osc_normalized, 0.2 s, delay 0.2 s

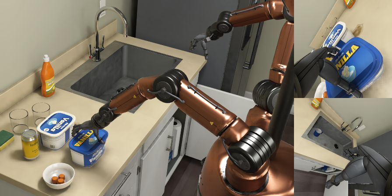R 399 -405 346, 0 0 -100, 91 -43 0, 81, tips 13 -10 103, 18 89 104, 3 90 105, -11 90 102. L 666 94 87, -1 1 -100, -100 2 1, 81, tips 13 26 93, 18 -104 95, 3 -108 92, -11 -104 93. Camera -24 1171 1138, 32 -77 -55, -90 -43 7

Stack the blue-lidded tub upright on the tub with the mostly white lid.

[0.000, 0.000, 0.000, 0.000, 0.000, 0.000, -1.00, 0.000, 0.000, 0.000, 0.000, 0.000, 0.000, 0.000, 0.000, 0.000, 0.000, 0.000, 0.000, -0.029, 0.005, 0.001, 0.000, -0.002, 0.097, -1.00, 0.000, 0.010, -0.004, 0.000, -0.010, 0.003, 0.000, 0.000, 0.000, 0.000, 0.000, 0.000]
